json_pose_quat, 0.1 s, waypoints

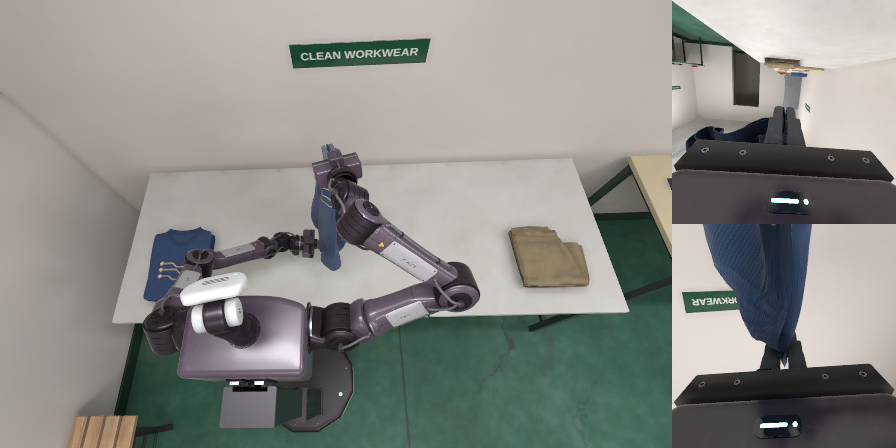R 490 -205 821, 91 25 -34, -26 97 1, 8. L 486 -178 191, 0 -98 -21, 100 0 0, 4. Base. Camera -80 -252 1554, 44 4 -90, -1 -100 -4
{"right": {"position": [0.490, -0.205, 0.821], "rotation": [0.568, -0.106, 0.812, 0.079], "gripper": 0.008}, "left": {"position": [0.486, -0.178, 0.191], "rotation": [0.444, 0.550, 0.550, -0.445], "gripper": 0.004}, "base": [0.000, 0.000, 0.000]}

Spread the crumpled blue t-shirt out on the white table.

{"right": {"position": [0.490, -0.205, 0.822], "rotation": [0.564, -0.110, 0.815, 0.077], "gripper": 0.005}, "left": {"position": [0.486, -0.179, 0.191], "rotation": [0.443, 0.551, 0.551, -0.444], "gripper": 0.001}, "base": [-0.013, -0.075, 0.000]}
